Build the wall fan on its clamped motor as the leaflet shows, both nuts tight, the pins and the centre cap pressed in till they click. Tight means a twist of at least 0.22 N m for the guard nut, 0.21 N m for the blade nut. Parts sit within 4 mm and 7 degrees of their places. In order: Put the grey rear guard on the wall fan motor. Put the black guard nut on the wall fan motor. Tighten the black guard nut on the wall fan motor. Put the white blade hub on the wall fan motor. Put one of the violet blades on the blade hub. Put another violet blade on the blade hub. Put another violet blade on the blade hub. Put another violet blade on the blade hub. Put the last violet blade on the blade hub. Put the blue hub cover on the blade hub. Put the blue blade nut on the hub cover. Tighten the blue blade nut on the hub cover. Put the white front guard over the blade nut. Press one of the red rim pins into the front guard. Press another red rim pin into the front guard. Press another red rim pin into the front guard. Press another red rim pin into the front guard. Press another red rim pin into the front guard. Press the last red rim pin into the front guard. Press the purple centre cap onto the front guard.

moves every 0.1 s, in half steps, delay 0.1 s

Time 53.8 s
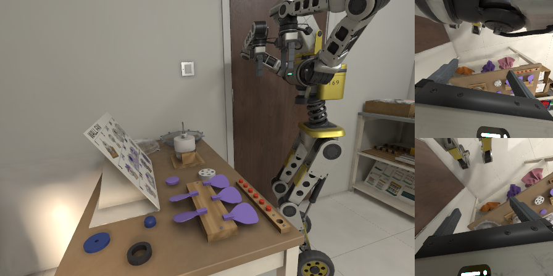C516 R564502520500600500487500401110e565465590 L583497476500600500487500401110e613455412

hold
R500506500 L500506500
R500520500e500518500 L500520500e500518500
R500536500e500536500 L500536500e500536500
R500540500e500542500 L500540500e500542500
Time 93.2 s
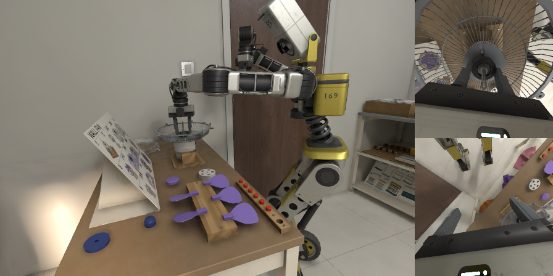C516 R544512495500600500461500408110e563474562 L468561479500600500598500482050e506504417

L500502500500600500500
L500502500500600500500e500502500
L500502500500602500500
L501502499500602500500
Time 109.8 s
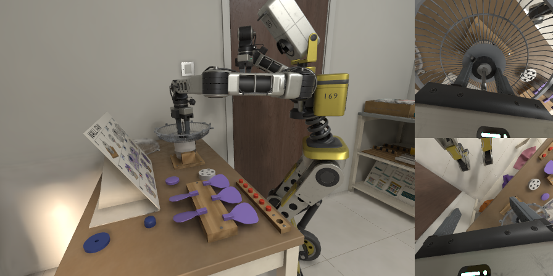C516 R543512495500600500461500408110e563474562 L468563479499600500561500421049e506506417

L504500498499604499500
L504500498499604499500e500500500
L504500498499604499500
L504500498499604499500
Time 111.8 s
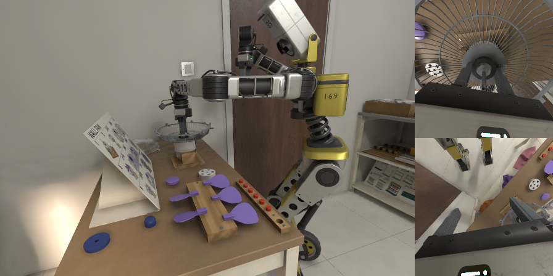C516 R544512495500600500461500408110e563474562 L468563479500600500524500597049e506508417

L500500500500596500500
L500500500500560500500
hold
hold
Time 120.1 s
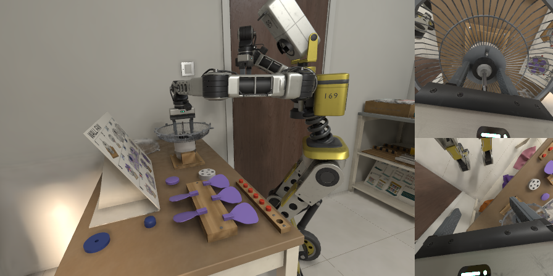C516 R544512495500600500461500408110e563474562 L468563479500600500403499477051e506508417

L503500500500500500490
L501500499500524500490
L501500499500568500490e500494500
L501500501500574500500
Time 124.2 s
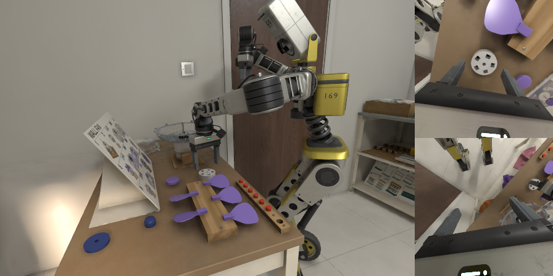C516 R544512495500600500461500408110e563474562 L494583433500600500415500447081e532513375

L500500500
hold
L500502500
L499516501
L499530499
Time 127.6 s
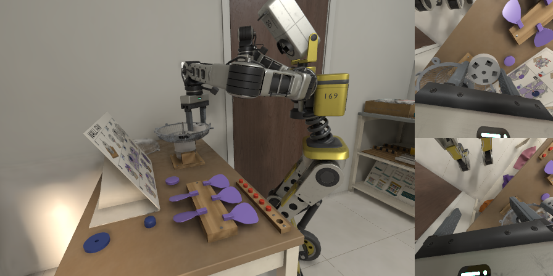C516 R544512495500600500461500408110e563474562 L485546448500600500439500421064e523504384

L450484587500480500500
L450486587500480500500
L450486587500480503500
L451488583500482503500
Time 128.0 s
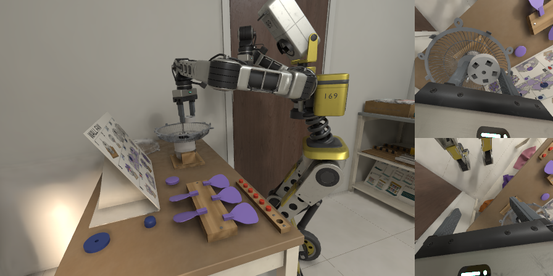C516 R544512495500600500461500408110e563474562 L475542467501600500452500412064e511499403

L465502560501486501500
L478516534501492501500
L489514514e497498514
hold
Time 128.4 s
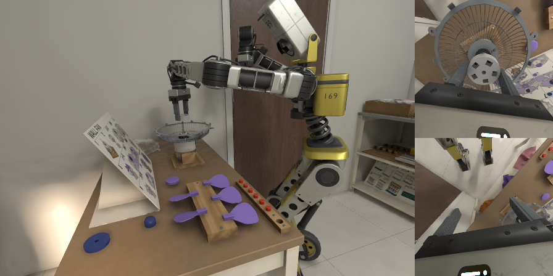C516 R544512495500600500461500408110e563474562 L468543479501600500460500408064e507498418

L499500501
hold
L500502500
L501506499
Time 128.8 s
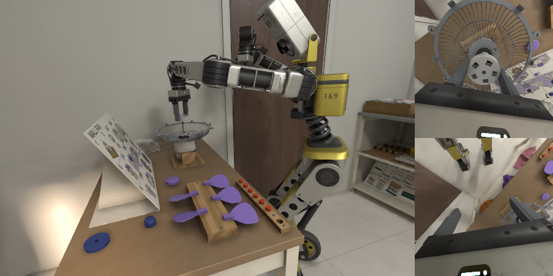C516 R544512495500600500461500408110e563474562 L468543479500600500460500408064e507498419

L503510497500498500500
L501516499
L500518500
L500512500
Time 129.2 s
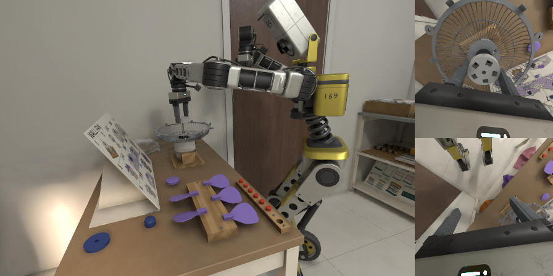C516 R544512495500600500461500408110e563474562 L468547479500600500461500408064e506499418

hold
hold
L500516500
L500532500
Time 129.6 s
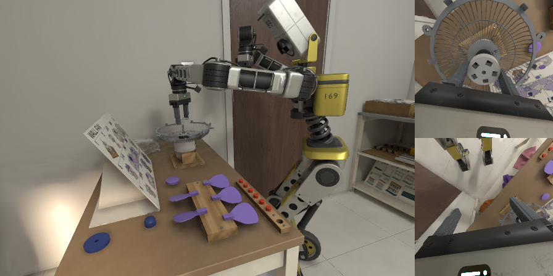C516 R544512495500600500461500408110e563474562 L468547479500600500461500408064e506500418

L500540500
L500538500
L500532500
L500520500
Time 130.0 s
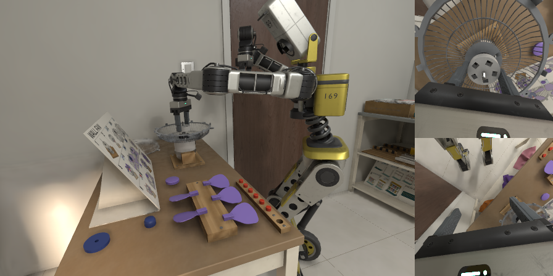C516 R544512495500600500461500408110e563474562 L468556479500600500461500408064e506503418

L500510500
hold
hold
L500504500500500500510
L500504500500500500508
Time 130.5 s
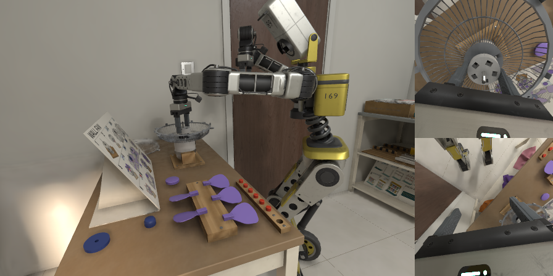C516 R544512495500600500461500408110e563474562 L468558479500600500461500408064e506504418

hold
hold
hold
hold
L500474500
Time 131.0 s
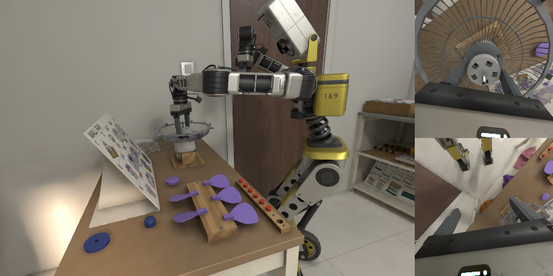C516 R544512495500600500461500408110e563474562 L468558479500600500461500408072e506505418

L501444499500498500500
L503422494500492500500e506462500
L504420482500486500500e507460493
L509448447499482499500e516478457
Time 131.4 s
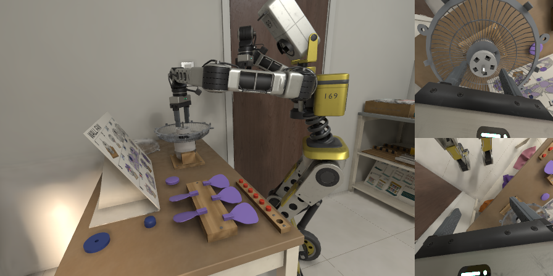C516 R544512495500600500461500408110e563474562 L468548478500600500463500407072e507500417

L517484413500480497500
L520508398500480497500
L520516398500480497487
L519522402500480497500
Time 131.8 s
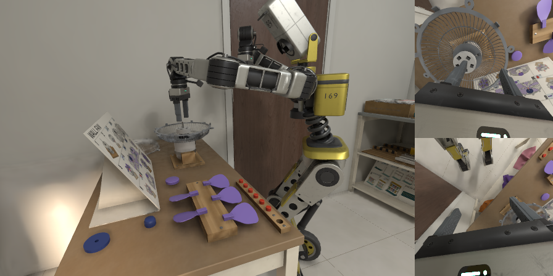C516 R544512495500600500461500408110e563474562 L471542462501600500477500403072e511498403

L518528403499480499487
L518538406499480499500
L518546409500480497487
L518554412500482497500
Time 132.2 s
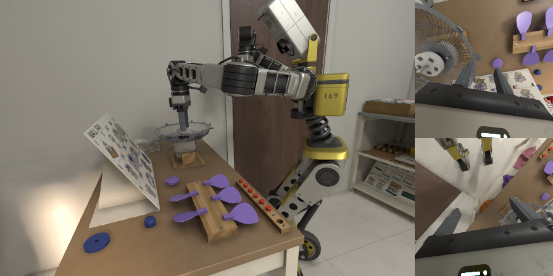C516 R544512495500600500461500408110e563474562 L475548440502600500493500400047e521504386

L518556412499482499500
L517556413499480499500
L517556413500480497500
L517556413500480497500
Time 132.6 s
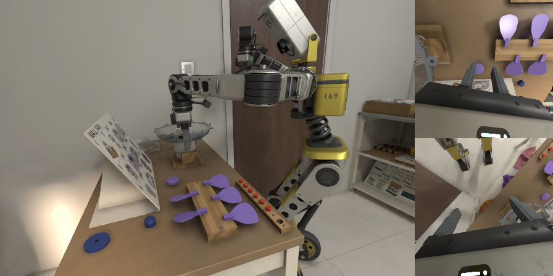C516 R544512495500600500461500408110e563474562 L479560420503600501508500400034e533509374

L517556413500480500500
L518554415500482500500
L517552419499482499500
L511548439499486499500
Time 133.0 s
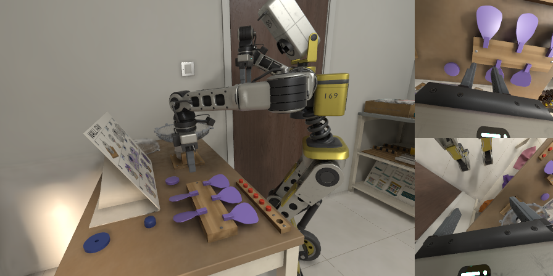C516 R544512495500600500461500408110e563474562 L483573401504600502523501403034e544512367

L506540465500492500500
L503522486
L501508496
hold
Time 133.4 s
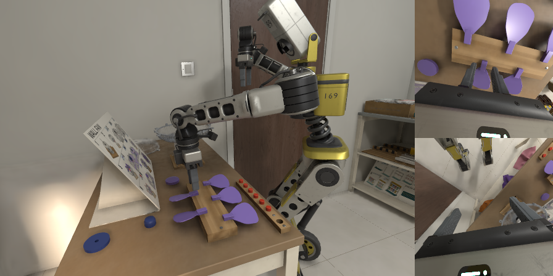C516 R544512495500600500461500408110e563474562 L484581392505600502530500404034e548512365

hold
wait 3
L497498503
hold
hold
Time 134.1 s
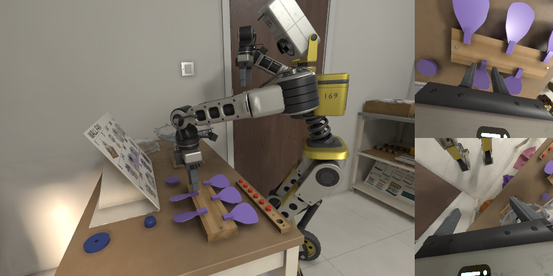C516 R544512495500600500461500408110e563474562 L484581392505600502529500404034e548512365

L501500499
hold
L501510499
L500526497500498500500
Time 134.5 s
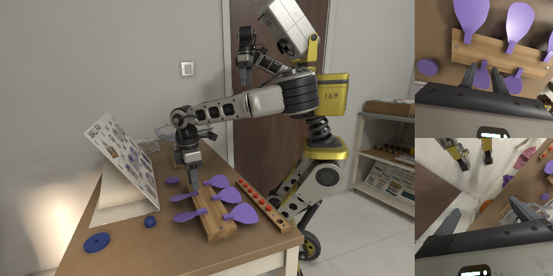C516 R544512495500600500461500408110e563474562 L484582392504600502530500404034e548512365

L500534497
L501530499
L501518501
hold
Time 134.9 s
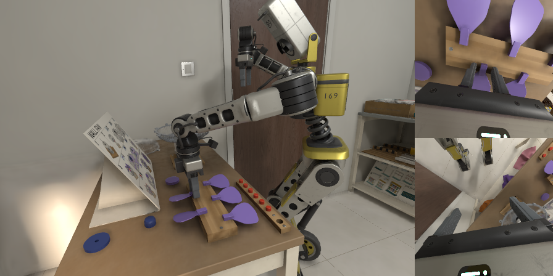C516 R544512495500600500461500408110e563474562 L484588392505600502530500405034e547513366

hold
L501500499501500499466
hold
hold
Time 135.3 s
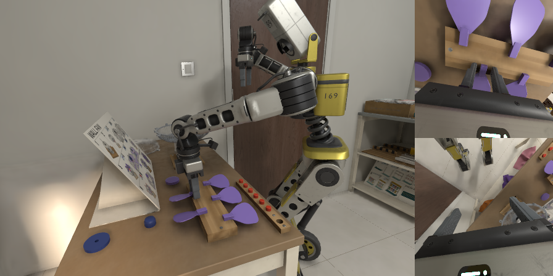C516 R544512495500600500461500408110e563474562 L485588392505600502530501405017e547513366

hold
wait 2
L500472500
L500442503
L493424524499504501500
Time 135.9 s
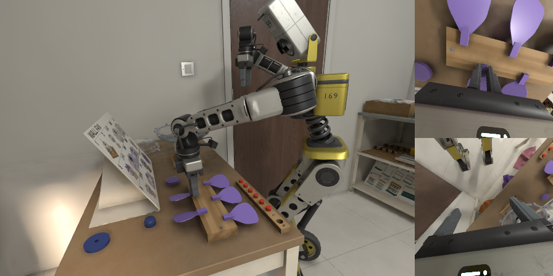C516 R543512495500600500461500408110e563474562 L484584392505600502530500405013e548512365

L486422553499508501500
L478430573500510500500
L476436583500510500500
Re500500500 L475438587500508500500e446482534
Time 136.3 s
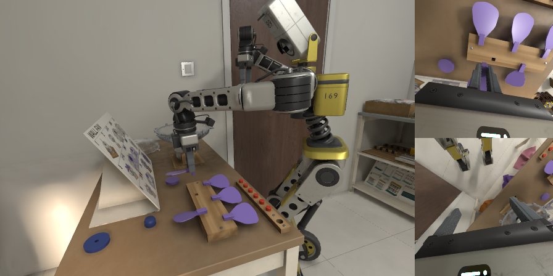C516 R544512495500600500461500408110e563474562 L482569402504600501526500403013e543512367

L476440588501508501500
L476438585500508503500
L478440584499508501500
L476438585500508500500
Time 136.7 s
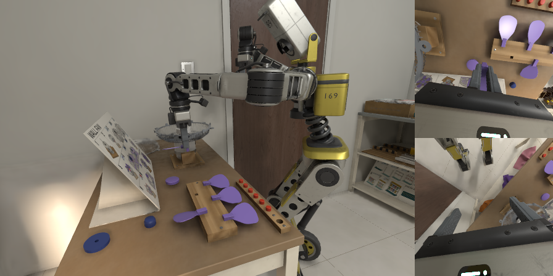C516 R544512495500600500461500408110e563474562 L477556421503600501519500402013e531508376

L476442588501510501500
L474450591500510503500
L474460597499508501500e451468575
L472472601500508500500e454468583
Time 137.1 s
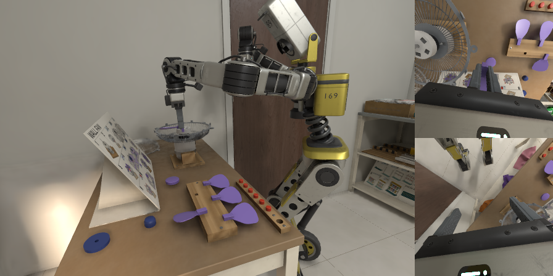C516 R544512495500600500461500408110e563474562 L471543441503600501512500401013e519502389

L472480601501508501500
L471486600500508503500
L471492600500510503500
L475512592500510503500
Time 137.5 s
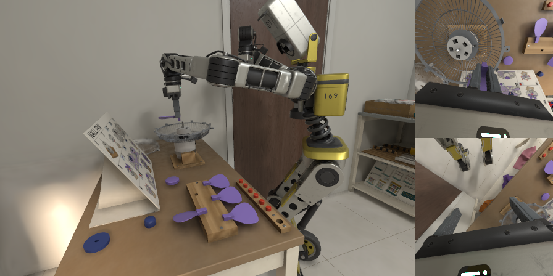C516 R544512495500600500461500408110e563474562 L465537466502600500505500400013e508496414

L479534574500508503500
L488550541501506501500
L495552511501504501500
L500534497
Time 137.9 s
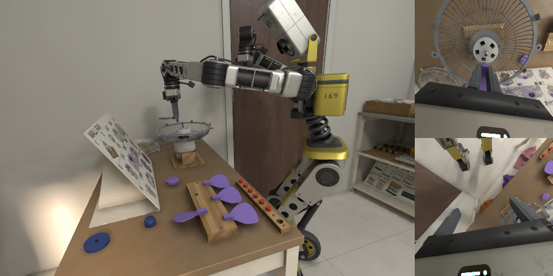C516 R544512495500600500461500408110e563474562 L461545479501600500500500400013e505500423

hold
L501500501
hold
hold
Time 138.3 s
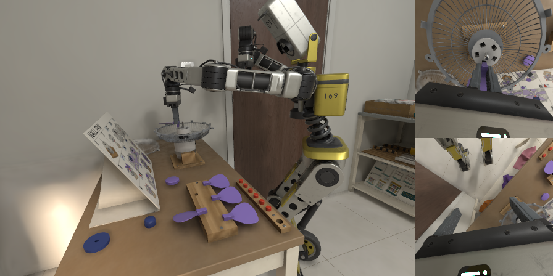C516 R544512495500600500461500408110e563474562 L461548479501600500499500400013e505501423

L499500499
L499502499
L501506499
L501512499500498503500
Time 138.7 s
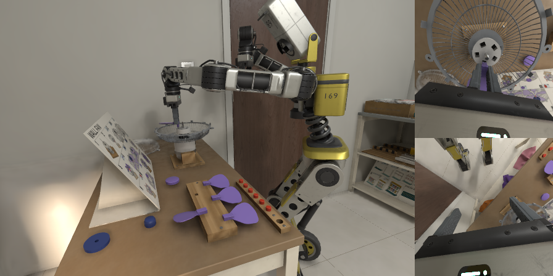C516 R544512495500600500461500408110e563474562 L461548479501600500499500400013e505501423

L501516499
L500520500500500500500
L499520499e499502501
L500514500
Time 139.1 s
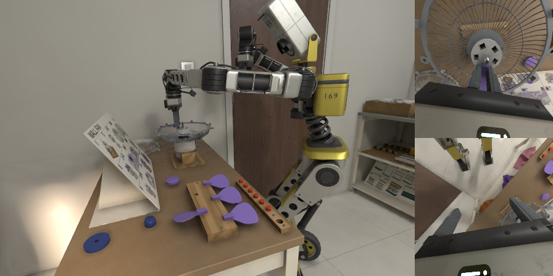C516 R544512495500600500461500408110e563474562 L461552479500600500500500400013e505503422

L500504500
hold
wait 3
L501502499
hold
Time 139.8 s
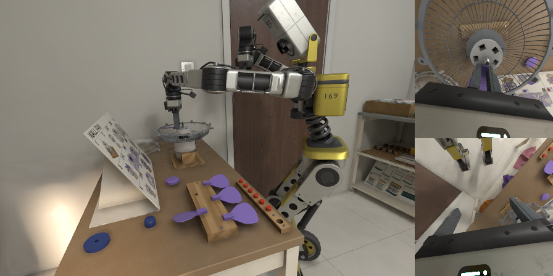C516 R544512495500600500461500408110e563474562 L461553479500600500500500400013e505502422

hold
L500502500500500500515
hold
hold
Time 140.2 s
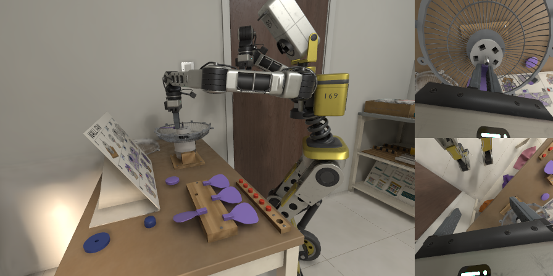C516 R544512495500600500461500408110e563474562 L461553479500600500500500400014e505502421

hold
hold
hold
L500474500
L500448497
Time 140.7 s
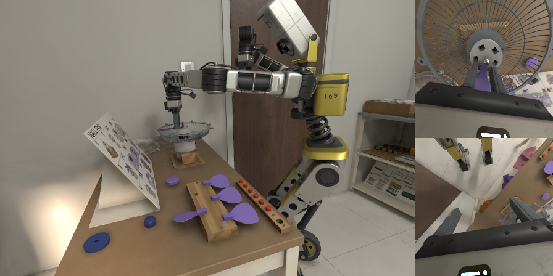C516 R544512495500600500461500408110e563474562 L461554479500600500500500400028e505503421

L510438481500496500500
L519446460499492501500
L530472431499490501500
L539498413500490500500
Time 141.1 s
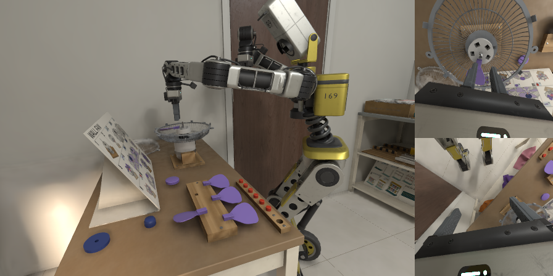C516 R544512495500600500461500408110e563474562 L464541472499600500504500400028e508498413

L542512404500492500500e539510399
L542518407499492501503e543508409
L542524410500490500500
L540530409500490500503
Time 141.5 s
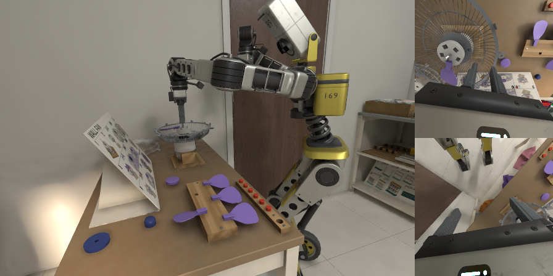C516 R544512495500600500461500408110e563474562 L473544452498600500511500401031e518501392

L541540411500490500500
L539552416499490501500
L535564423499490501500
L531568427500490500500
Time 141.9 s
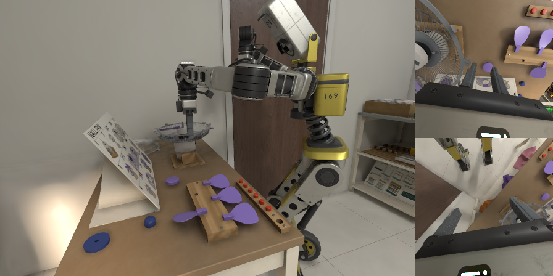C516 R544512495500600500461500408110e563474562 L481552435497600500517500402032e528506379

L532570429500492500500
L532570429499492501503
L531568430499490501500
L530566434499490501500
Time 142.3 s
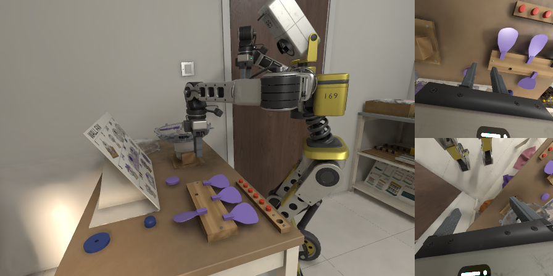C516 R544512495500600500461500408110e563474562 L488568418496600499524500403035e542511368

L523558450500494500500
L515546470500496500500
L505526486
hold
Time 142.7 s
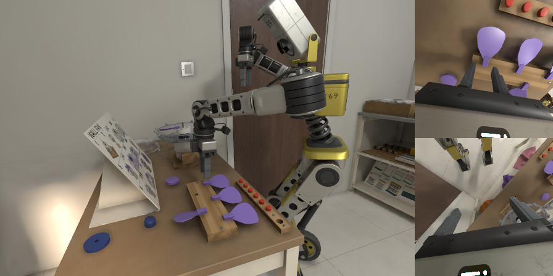C516 R544512495500600500461500408110e563474562 L493581407495600498530500405035e551513364

L500500500
hold
L500502500
L499516501
L500530503
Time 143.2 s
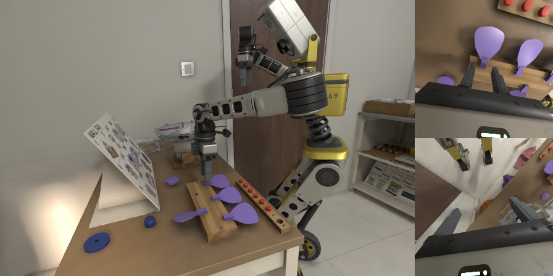C516 R544512495500600500461500408110e563474562 L493582407495600498530500405035e551513364

L500530503
L500522500
L499512499
L499504499
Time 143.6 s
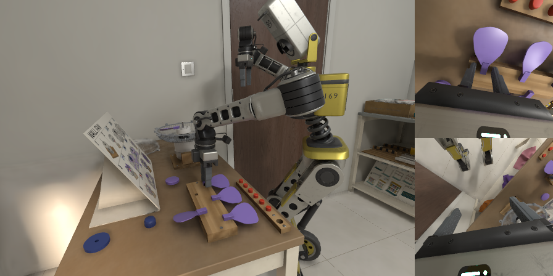C516 R544512495500600500461500408110e563474562 L493588407495600498530500405035e550513364

hold
L500500500500500500465
hold
hold
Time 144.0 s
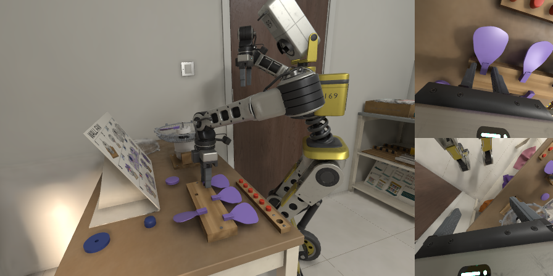C516 R544512495500600500461500408110e563474562 L493588407495600498530500405018e550513364

hold
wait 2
L501472501500502500500
L500442503500506500500
L495424520500514500500
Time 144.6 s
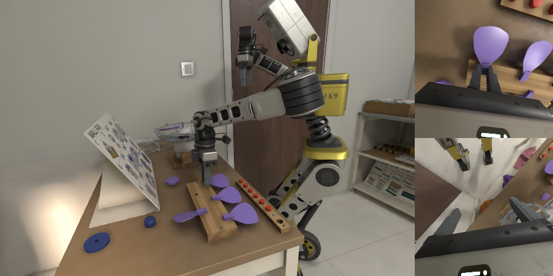C516 R543512495500600500461500408110e563474562 L493586407495600498529500404013e550513364

L488418538499524499500
L481418557499530499500
L480422567500530497500
L480426570500528497500
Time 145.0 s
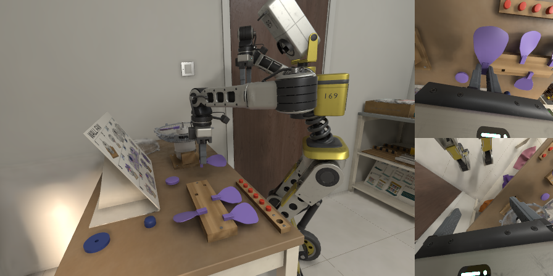C516 R544512495500600500461500408110e563474562 L491568415495600499513499401013e546512366

Re499500499 L479426568500526497500e440474539
L479426571501528499500
L478428573501528499500
L476442580499528499500
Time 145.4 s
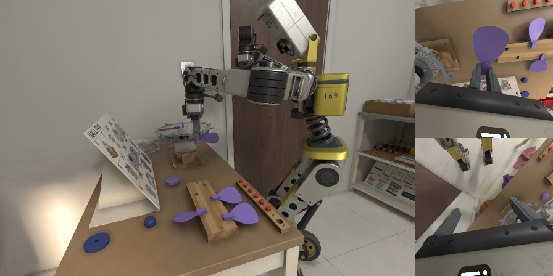C516 R544512495500600500461500408110e563474562 L486551430497600500491500400013e532507375

L474454588499528499500
L472466595501530499500
L471476597501530499500
L471482597500528500500e454476583
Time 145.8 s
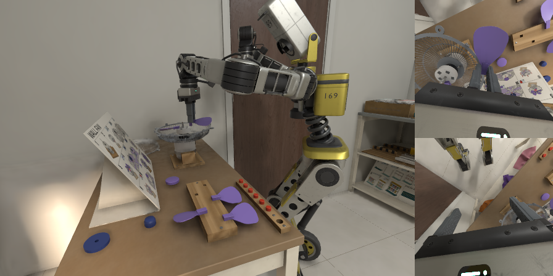C516 R544512495500600500461500408110e563474562 L481540450498600500469499405013e519501390

L472488595500528500500e459474589
L475510584500528500500
L480536564501528499500
L488552533501520499500
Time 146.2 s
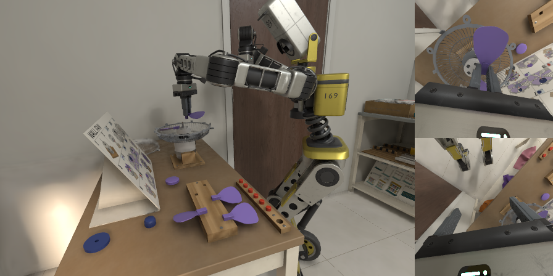C516 R544512495500600500461500408110e563474562 L474540472500600500447500415013e509498411

L496550510500510500500
L500530500
L501510499
hold
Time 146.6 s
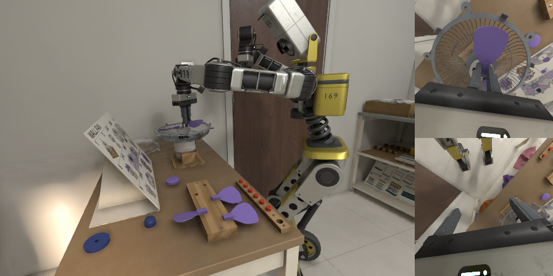C516 R544512495500600500461500408110e563474562 L473548475500600500441500419013e508501412

L500500500
hold
L500504500
L499508501501498499500
L499514501
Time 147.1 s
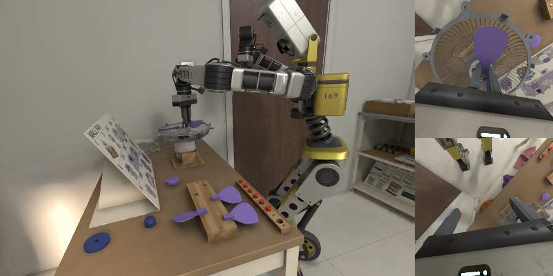C516 R544512495500600500461500408110e563474562 L473548475500600500441500419013e508501412

L499518501500498500500
L500520500
L500518500
L500510500
